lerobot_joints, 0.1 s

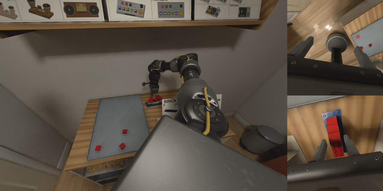R joints 96 75 -118 77 -69 6 43, 414 -656 103, 0 0 -100, 76 -65 0, 46. L joints 137 6 -134 67 -80 56 137, 586 185 483, 0 0 -100, 0 -100 0, 110. Torso joints 806. Base. Head -54 41. Camera 100 -69 690, 44 -61 -66, -81 -58 0
{"right_j1.pos": 96.0, "right_j2.pos": 75.0, "right_j3.pos": -117.9, "right_j4.pos": 77.2, "right_j5.pos": -68.7, "right_j6.pos": 6.4, "right_j7.pos": 43.5, "right_grip.pos": 42, "left_j1.pos": 136.7, "left_j2.pos": 5.6, "left_j3.pos": -133.8, "left_j4.pos": 66.6, "left_j5.pos": -79.5, "left_j6.pos": 56.4, "left_j7.pos": 137.4, "left_grip.pos": 100, "t1.pos": 806.0, "forward.pos": 0.0, "left.pos": 0.0, "turn_left.pos": 0.0, "pan.pos": -54.4, "tilt.pos": 41.3}

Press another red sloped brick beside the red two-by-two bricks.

{"right_j1.pos": 98.8, "right_j2.pos": 75.8, "right_j3.pos": -116.6, "right_j4.pos": 80.0, "right_j5.pos": -72.6, "right_j6.pos": 5.3, "right_j7.pos": 43.1, "right_grip.pos": 42, "left_j1.pos": 136.7, "left_j2.pos": 5.7, "left_j3.pos": -133.8, "left_j4.pos": 66.7, "left_j5.pos": -79.5, "left_j6.pos": 56.4, "left_j7.pos": 137.3, "left_grip.pos": 100, "t1.pos": 806.0, "forward.pos": 0.0, "left.pos": 0.0, "turn_left.pos": 0.0, "pan.pos": -54.3, "tilt.pos": 41.3}
